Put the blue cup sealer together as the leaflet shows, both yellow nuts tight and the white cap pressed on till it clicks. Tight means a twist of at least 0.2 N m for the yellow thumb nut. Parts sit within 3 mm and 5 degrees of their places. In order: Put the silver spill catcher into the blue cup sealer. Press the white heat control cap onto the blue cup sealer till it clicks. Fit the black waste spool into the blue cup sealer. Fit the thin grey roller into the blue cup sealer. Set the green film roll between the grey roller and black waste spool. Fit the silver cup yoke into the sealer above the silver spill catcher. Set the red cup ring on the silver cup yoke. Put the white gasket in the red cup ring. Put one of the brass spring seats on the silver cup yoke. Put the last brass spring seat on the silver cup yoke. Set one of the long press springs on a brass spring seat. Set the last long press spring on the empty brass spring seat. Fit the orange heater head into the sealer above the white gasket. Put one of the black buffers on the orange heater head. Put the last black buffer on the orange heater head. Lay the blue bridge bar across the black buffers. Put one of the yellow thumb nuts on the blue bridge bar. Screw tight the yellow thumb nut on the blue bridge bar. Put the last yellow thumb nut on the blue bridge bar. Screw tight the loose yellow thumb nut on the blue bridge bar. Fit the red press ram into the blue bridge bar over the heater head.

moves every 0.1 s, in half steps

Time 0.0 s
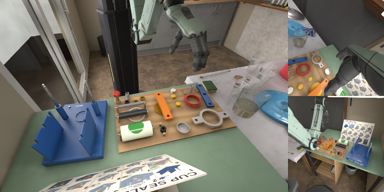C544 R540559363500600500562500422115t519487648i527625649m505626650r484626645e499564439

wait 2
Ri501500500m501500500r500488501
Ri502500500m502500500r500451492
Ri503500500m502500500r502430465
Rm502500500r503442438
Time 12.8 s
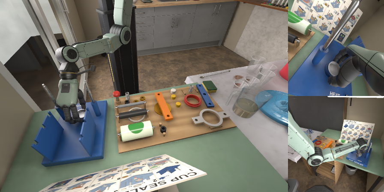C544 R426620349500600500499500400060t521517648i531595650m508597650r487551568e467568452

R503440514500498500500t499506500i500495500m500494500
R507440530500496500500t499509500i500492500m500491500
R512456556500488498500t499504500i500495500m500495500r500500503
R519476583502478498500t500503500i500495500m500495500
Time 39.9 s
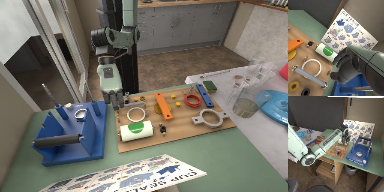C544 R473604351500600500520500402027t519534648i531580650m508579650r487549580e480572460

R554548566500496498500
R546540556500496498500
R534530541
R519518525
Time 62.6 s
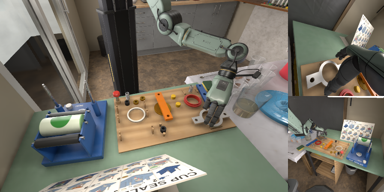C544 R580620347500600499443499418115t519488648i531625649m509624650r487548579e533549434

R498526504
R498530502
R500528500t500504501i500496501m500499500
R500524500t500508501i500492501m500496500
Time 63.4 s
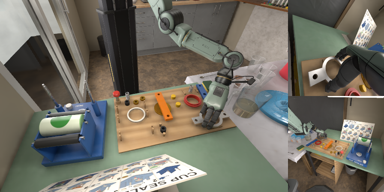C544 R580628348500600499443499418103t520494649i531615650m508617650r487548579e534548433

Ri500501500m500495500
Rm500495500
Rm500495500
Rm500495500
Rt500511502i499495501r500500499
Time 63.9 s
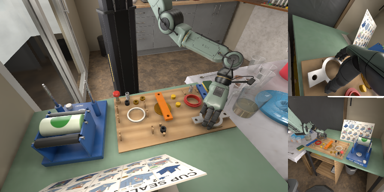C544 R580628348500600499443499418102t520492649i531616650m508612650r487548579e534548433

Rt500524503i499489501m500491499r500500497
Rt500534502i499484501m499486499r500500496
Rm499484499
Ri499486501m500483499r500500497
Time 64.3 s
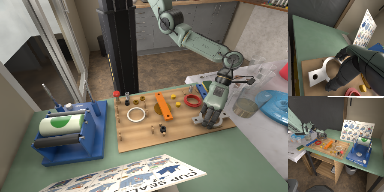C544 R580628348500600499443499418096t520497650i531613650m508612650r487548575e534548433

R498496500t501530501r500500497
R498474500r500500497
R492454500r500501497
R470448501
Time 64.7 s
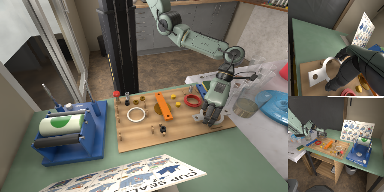C544 R579621348500600499443499418096t520497650i531613650m508612650r487549571e532550435

R446452502i499485501r500501497
R426454501
R416454499500502500500
R410454499r500502498
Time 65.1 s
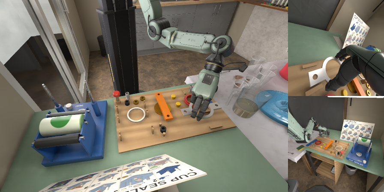C544 R564612348500600499442499418096t520497650i531613651m508612650r487550569e521559440

R406454501502502502500
R406454501502502502500
R406452501500502502500
R404452500500502502500
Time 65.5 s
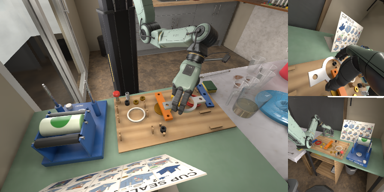C544 R541600348500600499441499419096t520497650i531613651m508612650r487551567e510564445

R404452498
R406452498500502502500
R406452500500504502500
R406452500
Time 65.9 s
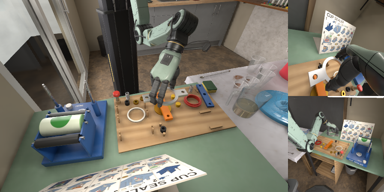C544 R520590348500600499440499420096t520497650i531613651m508612650r487551567e502567447

R406452500
R406452498
R406452498500502502500
R406452500500504500500
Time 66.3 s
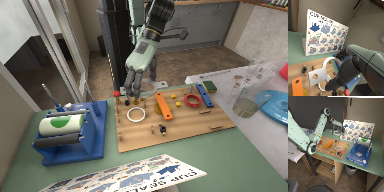C544 R501581348500600499440499420096t520497650i531613651m508612650r487551567e495568446

R406452500
R406452500502502502500
R406454500
R404460500500504502500
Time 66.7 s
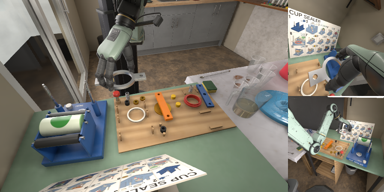C544 R477569348500600500438500421096t520497650i531613651m508612650r487551567e489567442

R400468500
R396478500
R396488500500502500500
R396500502
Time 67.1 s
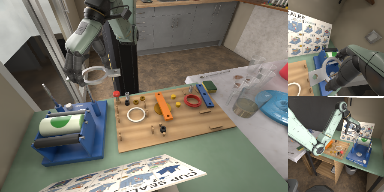C544 R454565348500600500437500422096t520497650i531613651m508612650r487551567e480565439

R396508500
R398514500500502502500
R402518502
R418518503498502502500
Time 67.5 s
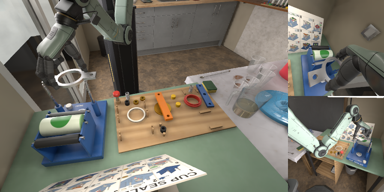C544 R432569348500600500436500423096t520497650i531613651m508612650r487551567e471564439

R440514502
R466506501t500529501
hold
R500500500500502500500
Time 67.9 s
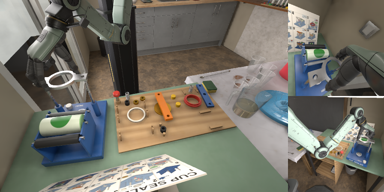C544 R425570348500600499436499423096t520497650i531612651m508612650r487551567e468564439

hold
hold
R504500500500500504500
R508502498502500504500
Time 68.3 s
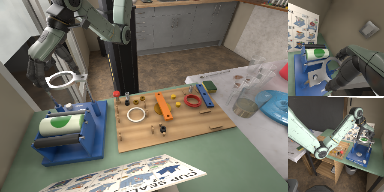C544 R425571348499600499435499424096t519497650i531612651m508612650r487551567e468564439

R508506498502500504500
R504510500
R502514500
R502516500
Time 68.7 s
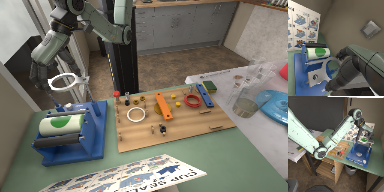C544 R426574348497600500435498424096t520497650i531612651m508612650r487551567e469565440

R502518500
R500520500
R500526500
R500536500
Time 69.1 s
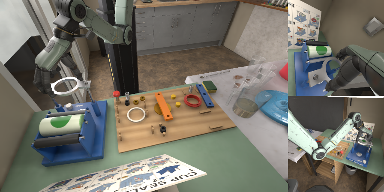C544 R426579348497600500435499424096t519497649i531612651m508612650r487551567e470566443

R500550500500500500500t502529502i498485501
R502566500
R502572500
R500570502
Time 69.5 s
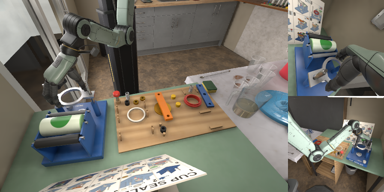C544 R426594348497600501435499424096t519497650i530612651m508612650r487551567e472568448

R500552502
R502534500
R502524500
R500520500
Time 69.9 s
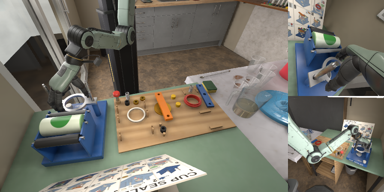C544 R426602348497600501435499424096t519497650i530612651m508612650r487551567e473569451

hold
R502502502
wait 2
R500500500t501522502i499489501m500487499
R500502500t500507501i500496500m500496500
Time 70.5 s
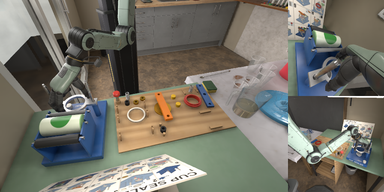C544 R426603348497600500435499424096t520497650i530612651m508612650r487551567e474569451

Rt500499500i500501500m500501500
hold
Ri500501500m500501500
Rt500500501i500501500m500501500
Rt500498500i500503500m500503500
Rt500495499i500504501m500507500r500499503
Rt500494499i500504501m500508500r500499506
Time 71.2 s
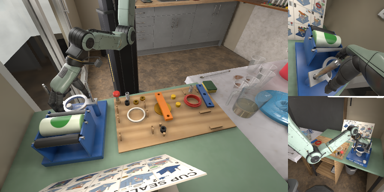C544 R426603348497600500435499424105t519492649i530617650m508616650r487551567e474569451

Rt500497499i500504500r500499506
R500496500i500503499r500499507
R502476502t500501500r500499506
R504458504t500504501i500501500m500499500r500499505
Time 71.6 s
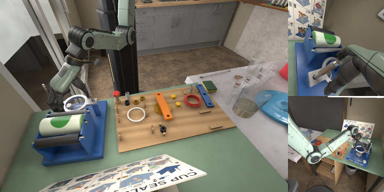C544 R426602348497600501435499424114t520489648i531622650m508623650r487550576e473569451

R511458518t500505501i500497500m500496500r500499503
R523470539t500508502i500497501m500497500r500499501
R538484563t500502500i500501499m500499500
R547492580i500502499m500499500
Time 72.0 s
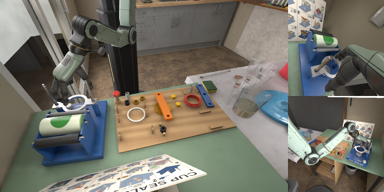C544 R430594354497600500435498424104t520495649i530618652m508620650r487548580e476571457

R557498582t500504501i500502500m500497500r500500499
R565502576502498498500t500499500i500505499m500499500r500500501
R576508563i501502498r500500501
R586514547t500503500i500501500m500498500r500500499
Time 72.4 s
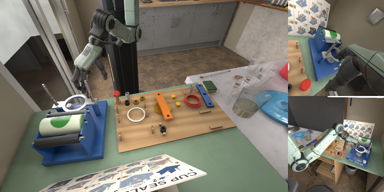C544 R446594373497600500436498423104t520495649i530619651m508618650r487548580e483574474

R593518527t500511501i500498500m500494500r500500496
R598520512500498498500t500515502i500499500m500492500
R600522504t500494499i500504498m500503500r500500502
R600522500i501505497
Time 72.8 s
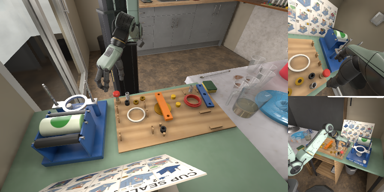C544 R464598377497600500436498423086t520507651i530612653m508612650r487548576e485574483

R600522498i501506497
R600524500502498496500
R600522500
R600522498
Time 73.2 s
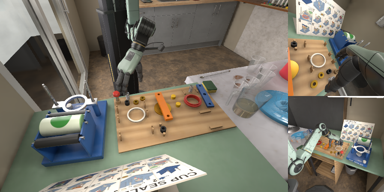C544 R489603377498600500437499423105t520494649i531618650m508618650r487548580e484574482

R602522498500498498500
R600522500
R600520500
R600522500
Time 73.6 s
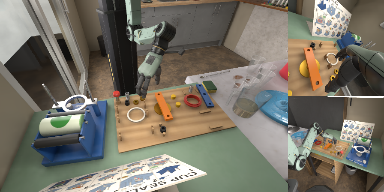C544 R511608377498600500437499422105t520494649i531618650m508618650r487548580e487574476

R600522500500498496500
R600522500
R598520500
R598520500500498498500
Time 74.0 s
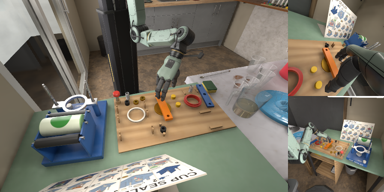C544 R533613377499600500438499422105t520494649i531618650m508618650r487548580e495573468

R600520500
R598520502
R596520502
R592518499500498498500
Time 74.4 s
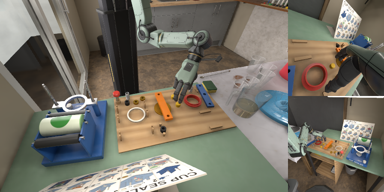C544 R553617378499600500438499422105t520494649i531618650m508618650r487548580e507570461

R574514501
R550510502
R524504501
hold
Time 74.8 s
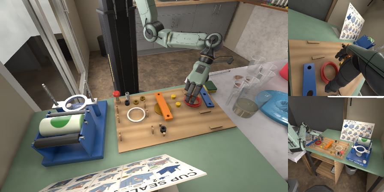C544 R567620378499600499439499421105t520494649i531618650m508618650r487548580e515567457

hold
hold
hold
R496512498
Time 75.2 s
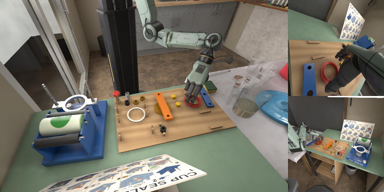C544 R567620378499600500439499421105t520494649i531618650m508618650r487548580e515567457

R492524496502500498500
R492532498
R496532500t500501500i500497500m500499500
R500526500t500504500i500494500m500495500
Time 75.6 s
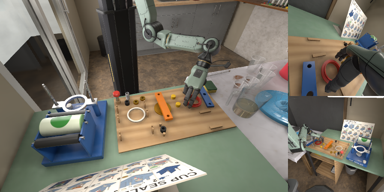C544 R566625377500600501439501421105t520494649i531618650m508618650r487548580e514567457

R500520500i500494500
Rt500504500i500494500m500495500
Rt500504500i500494500m500495500
R500500500i500494500m500495500
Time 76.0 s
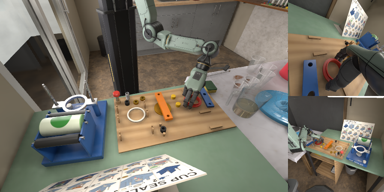C544 R566629377500600501439500421092t520499649i531609650m508612650r487548580e514567457

Rt499500500i500499500m500495500
Rt500499500m500495500
Rt500499500m500495500
Rt500503501i500497501m500499500
Rt500512501i499493501m500497500r500500497
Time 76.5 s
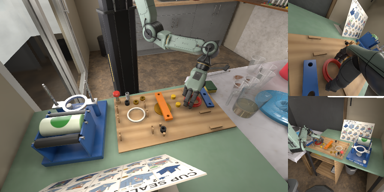C544 R566629377500600500439500421090t520498649i531608650m508607650r487548580e514567457

Rt500520501i499490500m500494499r500500496
Rt500521501i499490500m500492499
Rm500491499r500500496
hold
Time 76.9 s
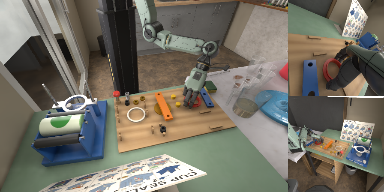C544 R566629377500600500439501421086t519501649i531607650m508607650r487548576e514567457

R498496500r500500497
R498476500t501519500r500501497
R492458500
R470456499r500501497
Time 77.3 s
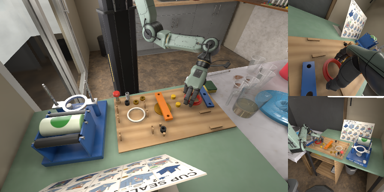C544 R566624377500600500439500421086t519501649i531607650m508607650r487549571e513567458

R444464500
R422470499r500501497
R406472497
R400474498
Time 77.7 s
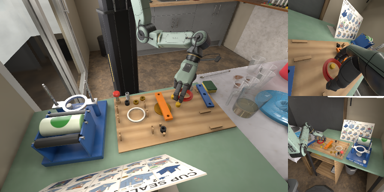C544 R549616377501600501439501421086t519501649i531607650m508607650r487550568e503571463

R400474498r500502499
R402474498
R402474498500502502500
R400476498
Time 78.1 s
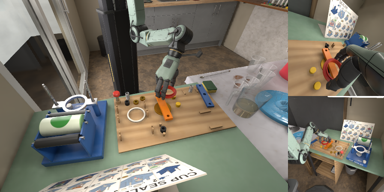C544 R527610377501600501439501421086t519501649i531607650m508607650r487552567e492573470

R402476498
R402476498
R400476498
R400476498498502502500
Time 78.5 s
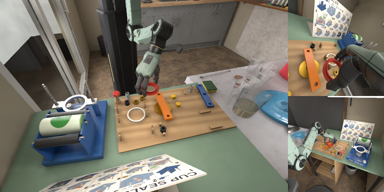C544 R505605376501600501438501421086t519501649i531607650m508607650r487552567e486574477

R400476496
R402476496500502502500
R402474498
R400476498
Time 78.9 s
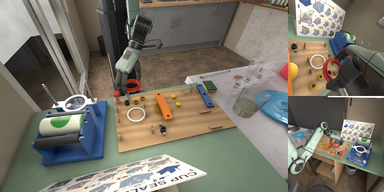C544 R485600376501600501438501422086t519501649i531607650m508607650r487552567e485574480

R400476498
R400474498500502502500
R400476496
R400476496
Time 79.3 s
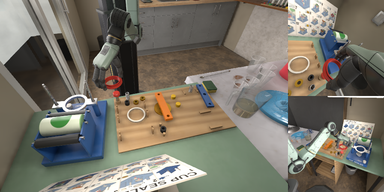C544 R460594375501600501437501422086t519501649i531607650m508607650r487552567e484574478

R402474494
R404472486500502502500
R409472475
R422474451500502502500
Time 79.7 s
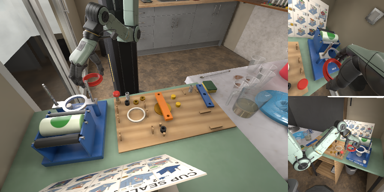C544 R441589373501600501437501422086t519501649i531607650m508607650r487552567e480573468

R439474430
R455474414
R471482411
R483502427
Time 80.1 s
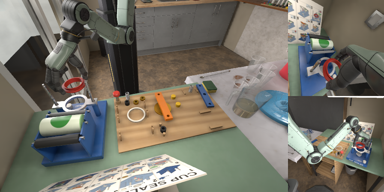C544 R427583355501600501436502423086t519501649i531607650m508607650r487552567e471568449

R490520448
R497536472
R502542492498502500500
R504528500
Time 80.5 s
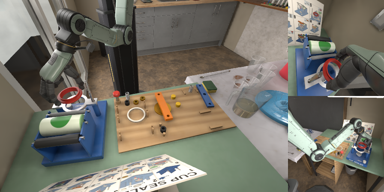C544 R426589347501600502436502423086t519501649i531607650m508607650r487552567e471567446

R502510500
hold
hold
hold
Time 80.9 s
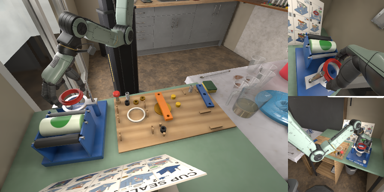C544 R426591347501600501436501423086t519501649i531607650m508607650r487552567e471567446

R502512502500500502500
R504526504502500502500
R504532502502500502500
R502528500
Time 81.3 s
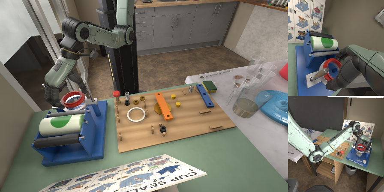C544 R426596348499600502436501423086t519501649i531607650m508607650r487552567e472568448

R502520500
hold
R502502500
R502502502
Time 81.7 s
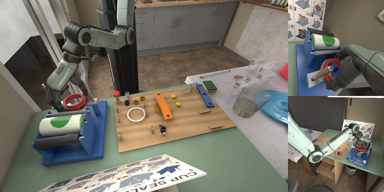C544 R426599348499600502436501423086t519501649i531607650m508607650r487552567e472568449

R500500502
R498500502
R498500500
R498500498
